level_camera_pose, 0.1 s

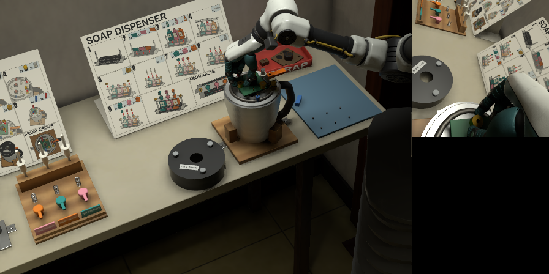R 4 1147 1368, -1 99 -11, -99 0 15, 5, tips 15 32 124, 16 62 126, 7 43 74, -10 40 66, -21 39 59. Base. Camera 2150, -5 70 71, 100 7 0
R501787592499599489401500515005t500500500i500500500m500500500r500500500l500500500 B500500500

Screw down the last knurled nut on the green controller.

R501787592499599489401500515000t501511497i502488496m500500497r500501498l500500498
